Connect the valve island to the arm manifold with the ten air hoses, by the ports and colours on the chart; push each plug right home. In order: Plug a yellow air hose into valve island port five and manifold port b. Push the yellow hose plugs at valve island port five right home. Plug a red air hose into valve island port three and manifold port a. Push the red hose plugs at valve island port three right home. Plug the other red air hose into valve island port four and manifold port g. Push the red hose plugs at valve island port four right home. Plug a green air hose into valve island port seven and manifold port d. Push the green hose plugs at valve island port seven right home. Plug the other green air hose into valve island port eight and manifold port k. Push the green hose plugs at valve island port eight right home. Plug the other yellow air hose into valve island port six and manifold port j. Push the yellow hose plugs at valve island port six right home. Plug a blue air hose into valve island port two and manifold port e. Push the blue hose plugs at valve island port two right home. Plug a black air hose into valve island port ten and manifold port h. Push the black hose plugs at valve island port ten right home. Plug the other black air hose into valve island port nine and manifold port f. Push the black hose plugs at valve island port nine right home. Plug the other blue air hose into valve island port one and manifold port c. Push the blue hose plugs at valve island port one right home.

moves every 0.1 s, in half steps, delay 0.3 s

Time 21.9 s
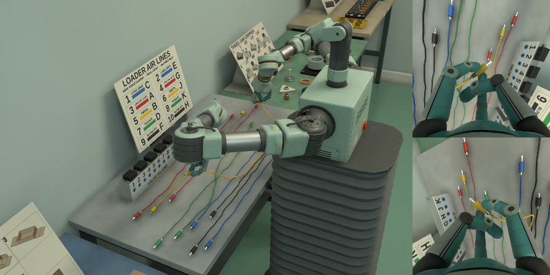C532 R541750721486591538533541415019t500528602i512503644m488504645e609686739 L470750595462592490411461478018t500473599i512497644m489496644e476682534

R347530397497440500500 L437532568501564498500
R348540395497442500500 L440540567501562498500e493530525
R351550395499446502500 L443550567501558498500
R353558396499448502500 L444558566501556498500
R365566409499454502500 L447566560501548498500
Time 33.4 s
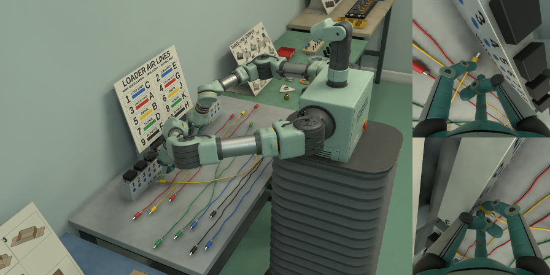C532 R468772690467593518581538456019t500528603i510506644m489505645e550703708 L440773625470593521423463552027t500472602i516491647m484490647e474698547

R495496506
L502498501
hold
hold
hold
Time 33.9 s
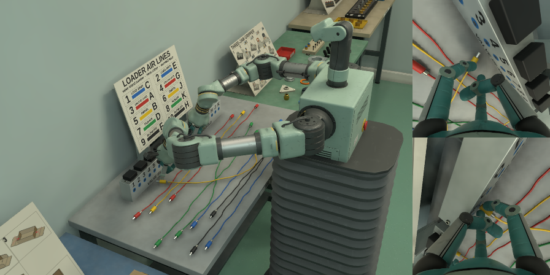C532 R468772690466592519581539456019t500528603i510507644m489505645e550703708 L440773625470593521423463552028t500472602i516491647m484490647e474698547

hold
R502500501
R510504498
hold
hold
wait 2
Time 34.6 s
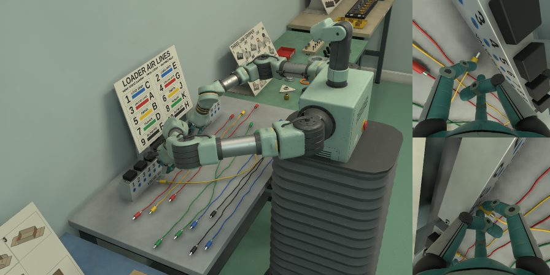C532 R468772690465592520581540456018t500528603i511505644m489503644e551703708 L440773626470593521423463552028t500472602i516491647m484490647e474698547

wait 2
Rt500500498i508505499m492505499
hold
Ri508505499m492505499
Rt500500501i510506500m490506500
Ri503503502m497504502
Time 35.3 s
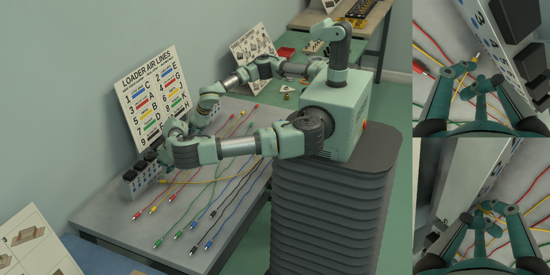C532 R469772690465591520580540456019t500528602i512504642m488502643e551703709 L440773626470593521423463552028t500472602i516491647m484490647e474698547

Ri499502503m501503503
Ri496500503m504501503
Ri496500502
Rm503500501
Ri499500501
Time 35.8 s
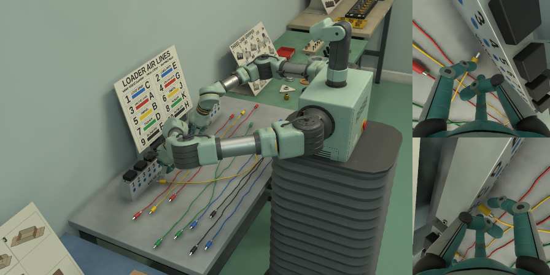C532 R469773690465591520580540456032t500528602i520510645m480509645e551703709 L440773626470593521423463552028t500472602i516491647m484490647e474698547

hold
hold
R509498495498500499500
R516498493
R524496489497502495500
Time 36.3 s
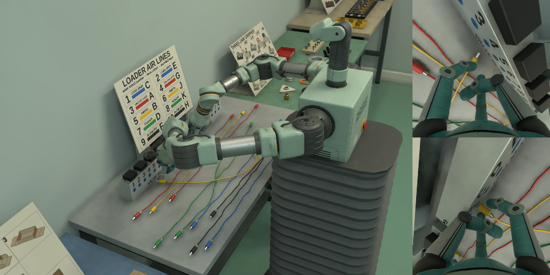C532 R469773690465592520580540456028t500528602i517510646m483509646e551703709 L440773626470593521423463552028t500472602i516491647m484490647e474698547

R527496489497502495500
R524496489497502495500
R518498491
hold
hold
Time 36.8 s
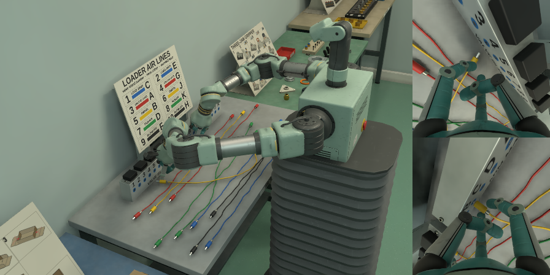C532 R472772688467593519581538455028t500528602i517510646m483509646e552703710 L440773626470593521423463552028t500472602i516491647m484490647e474698547

hold
hold
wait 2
Ri492495500m509495500
R503496500i482490490m518490490
Ri482490489m518490489
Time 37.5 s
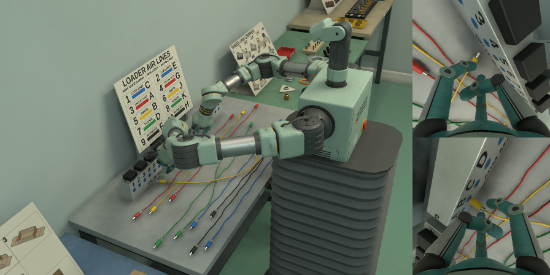C532 R473773687468593518581537455028t500528602i517510646m483509646e552703710 L440773626470593521423463552028t500472602i516491647m484490647e474698547

Ri483490488m517490488
R502496501500500500500i482492488m518493488
Ri481495487m519496487
Rt500500499i483497489m518497488
Rt500500498
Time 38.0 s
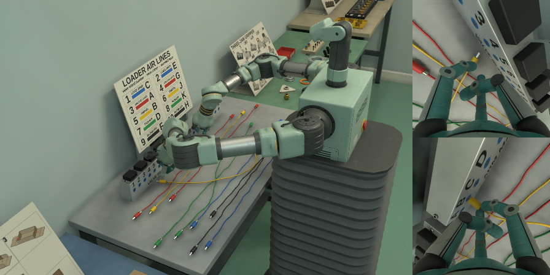C532 R473773687468593518581536455015t500528602i509502643m491501643e552703710 L440773626470593521423463552028t500472602i516491647m484490647e474698547

hold
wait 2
R496494505
R491492508
R486490511
R480490515
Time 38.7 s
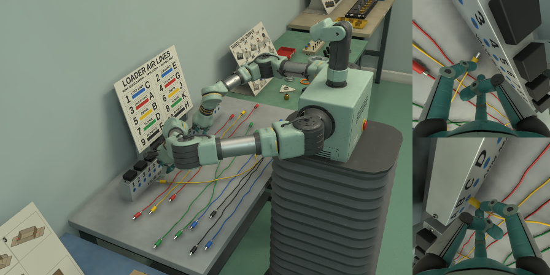C532 R473773687469593518582536455014t500528600i508501642m492501642e552703710 L440773626470593521423463552028t500472602i516491647m484490647e474698547

R476490517
R473488517
R473490517
R477490515
R480490515
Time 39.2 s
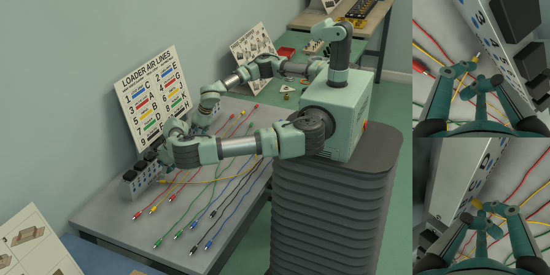C532 R472772688469594517582535455016t500528600i508506643m492506643e551702709 L441772625470593521423463552028t500472602i516491647m484490647e474698547

R484492513
R498496506
R513502497
R521504494
R522504492
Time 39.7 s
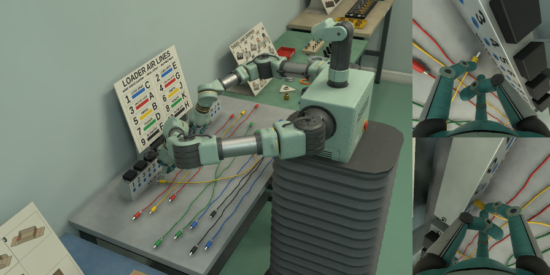C532 R470771688470594517582534454021t500528600i509511644m492511644e550702708 L441772625470593521423463552027t500472602i516491647m484490647e474698548

R518502494
hold
hold
hold
hold
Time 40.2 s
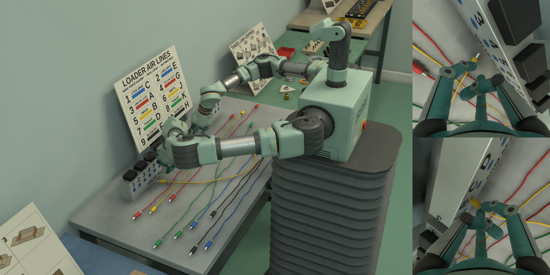C532 R472773687468593518582536455013t500528600i508502642m492502642e552703710 L440773626470593521423464552028t500472602i516491647m484490647e474698547

hold
Rt500500501i509505499m491505499
Rt500500502i508505499m492505499
hold
Ri511507503m489507503
Ri505505504m495505504
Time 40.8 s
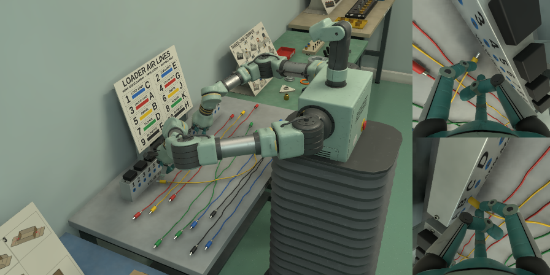C532 R473773687468593518581537455014t500528600i508500641m492500641e552703710 L440773626470593521423463552028t500472602i516491647m484490647e474698547

Rt500500499i501503504m499504504
Rt500500498i497501503m503501503
Ri497500502m503500502
hold
Rt500500501m501500501
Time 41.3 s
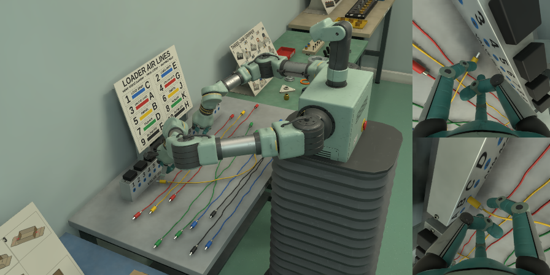C532 R473773687468593518581536455031t500528602i520509644m480509644e552703710 L440773626470593521423463552028t500472602i516491647m484490647e474698547

hold
Rt500500502
hold
hold
L506480499
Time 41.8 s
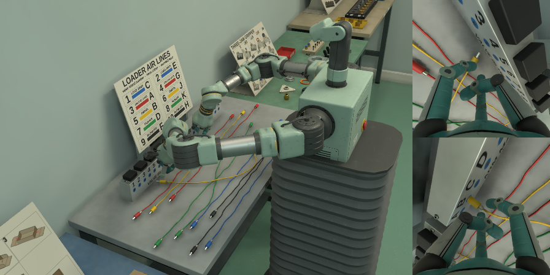C532 R473773687468593518581536455028t500528602i517509646m483509647e552703710 L440773626470593521423463552028t500472602i516491647m484490647e474698547

L511462496500496500500
L522442492500486503500
L534434486502474504500
L543452486502458507500
L544480487504446508500
L530516491502446507500
L514542496502454507500
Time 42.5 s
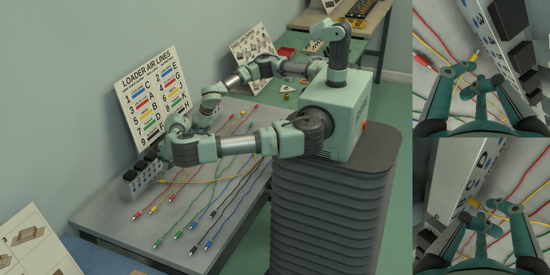C532 R473773687468593518581536455028t500528602i517509646m483509647e552703710 L443765624467593519419462546027t500472602i516491647m484490647e474693545

L497552500501470506500
L490548502499482504500
L489534501
L493522502
L497510500
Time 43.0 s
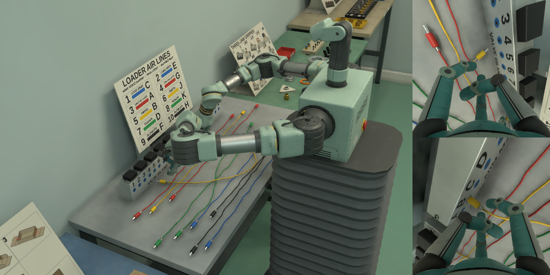C532 R473773687468593518581536455028t500528602i517509646m483509647e552703710 L447768623460591510411458521028t500472602i516491647m484490647e474696549

hold
hold
hold
hold
hold
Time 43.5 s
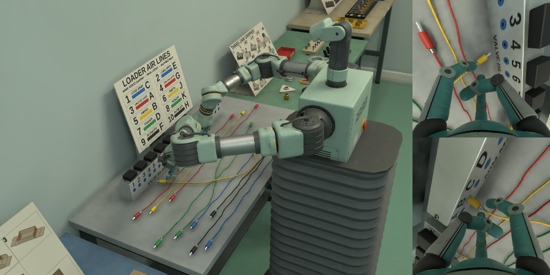C532 R473773687468593518581536455028t500528602i517509646m483509647e552703710 L445773623458591508411458518028t500472602i516491647m484490647e474699551

L485506503
L471516505501498498500
L467528506
L473536504
L486536501502500501500
L494528501
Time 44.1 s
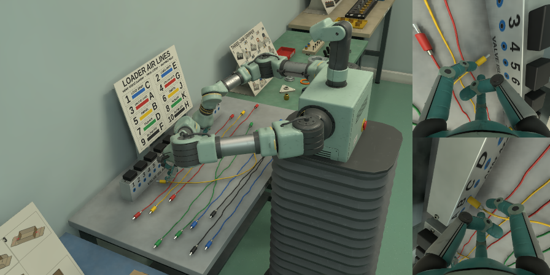C532 R473773687468593518581536455028t500528602i517509646m483509647e552703710 L442775623459591508411458517028t500472602i516491647m484490647e474700552

hold
hold
hold
hold
L503498500i494504500m506504500
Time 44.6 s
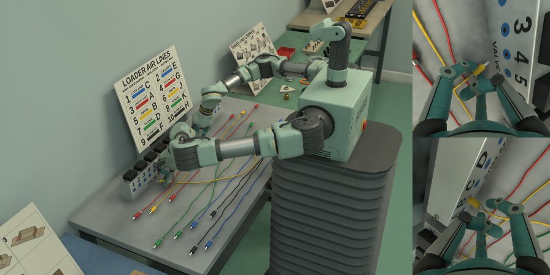C532 R473773687468593518581536455028t500528602i517509646m483509647e552703710 L439781624459591508411458517028t500472602i516491647m484490647e474704553

Li487508493m513508493
Li487507493m513508493
Li486507492m513507492
Li485503492m515504492
Li484500492m516501492
hold
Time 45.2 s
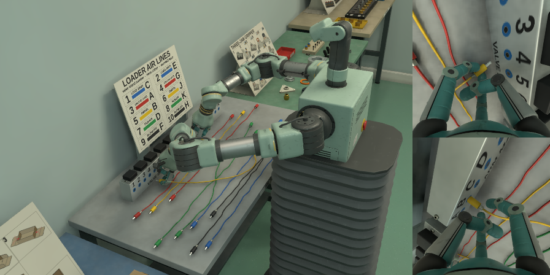C532 R473773687468593518581536455028t500528602i517509646m483509647e552703710 L439781624458591508411458517020t500472602i512496645m488496645e475704553

hold
Lt500500497
hold
hold
hold
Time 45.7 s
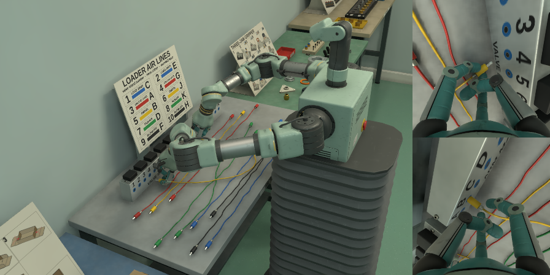C532 R473773687468593518581536455028t500528602i517509646m483509647e552703710 L439781624458591508411458517019t500472601i511497644m488496644e475704553

hold
hold
L506474502
L512450502500504500500
L524422499498520499500
L533412494498538499500
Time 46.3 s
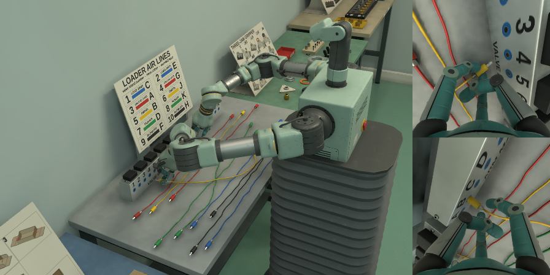C532 R473773687468593518581536455028t500528602i517509646m483509647e552703710 L439781624458591508411458517019t500472599i511497644m488496644e475704553

L532436492498550496500
L521474494498552496500e501480467
L500508503500538497500
L483524512
L479522514500510500500
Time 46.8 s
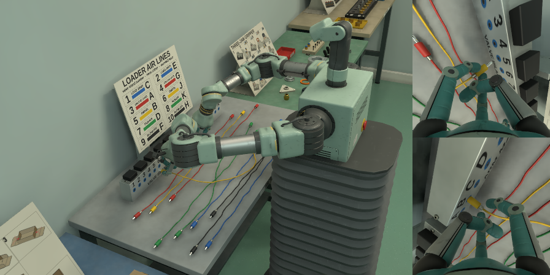C532 R473772687468593518581537455028t500528602i517509646m483509647e552703710 L444769623462591516416459536019t500472599i511497644m488496644e474696546

L483514512
L491504508
hold
hold
hold
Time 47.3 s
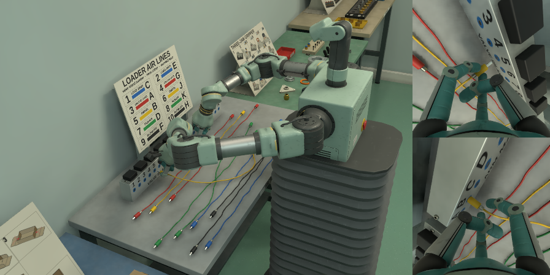C532 R473773687468593518581536455028t500528602i517509646m483509647e552703710 L441773625465591520420460544019t500472599i511497644m488496644e474698547

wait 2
L497496503t500500501
L491496505
L488496508
L488498508t500500501
L488496508t500500502
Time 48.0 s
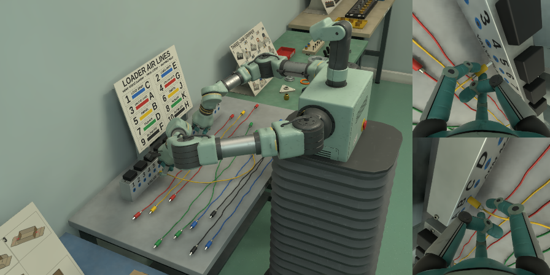C532 R473773687468593518581536455028t500528602i517509646m483509647e552703710 L440773626465591520420460544019t500472600i511497644m488496644e474698548

L489496507498500499500
hold
L496496505
hold
hold
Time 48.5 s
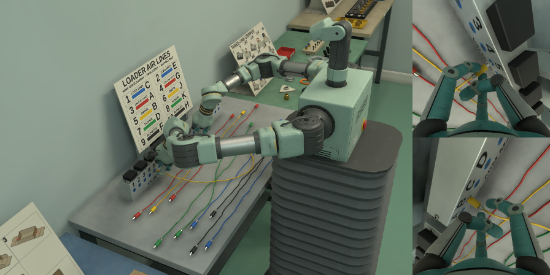C532 R473773687468593518581536455028t500528602i517509646m483509647e552703710 L437773627465592519420460544019t500472602i511497644m488496644e474699550

hold
hold
Lt500500499i482508488m518508488
hold
Lt500500501
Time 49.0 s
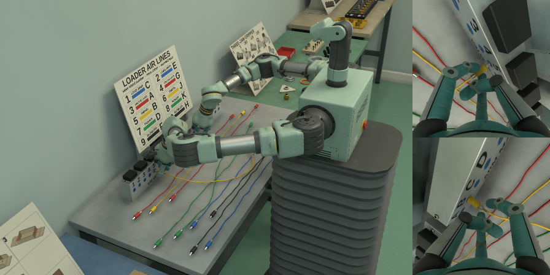C532 R473773687468593518581536455028t500528602i517509646m483509647e552703710 L437773628465592519420460544020t500472602i511495644m488495645e474698551

Lt500500501i483505490m518505490
hold
Lm517504491
Lt500500499
hold
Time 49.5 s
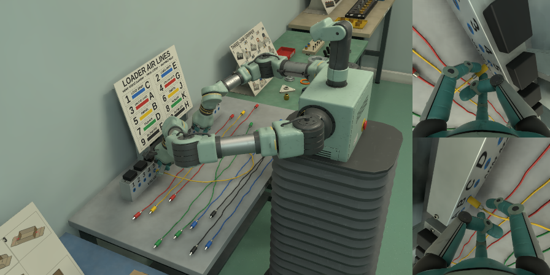C532 R473773687468593518581536455028t500528602i517509646m483509647e552703710 L437773627465592519420461544018t500472602i511498643m488498643e474698551

hold
L495494503
L491492505500502500500
L487492507
L488492508
L489492507
hold
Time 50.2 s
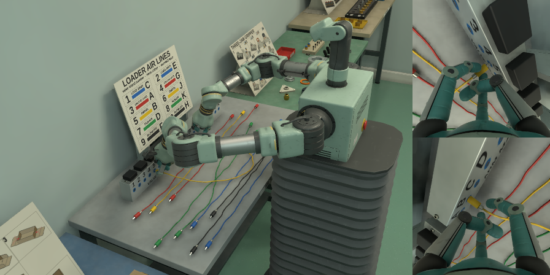C532 R473773687468593518581536455028t500528602i517509646m483509647e552703710 L437773628466592519420461545019t500472601i511498643m488498643e474698551

L497496503
L503498500
hold
hold
hold
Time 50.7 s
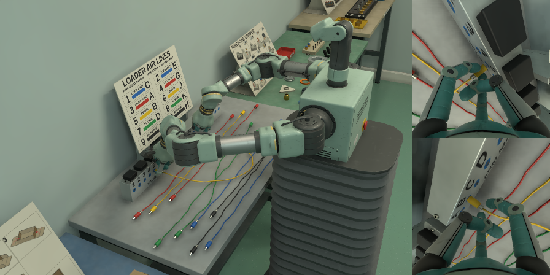C532 R473772687468593518581537455028t500528602i517509646m483509647e552703710 L436772628466592519420462545019t500472602i511496644m488496644e474698552

hold
Li508495499m492495499
Lt500500501
Li508495499m492495499
Li508494501m492495501
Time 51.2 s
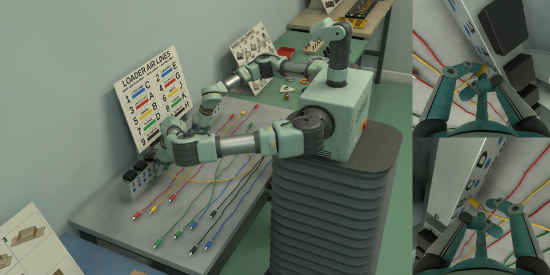C532 R473773687468593518581536455028t500528602i517509646m483509647e552703710 L436773628466592519420461545020t500472601i512496643m488496643e474698551

Li502497502m499497502
Lt500500498i498499503m502499503
Li496501503m504500503
Lm504501502
hold
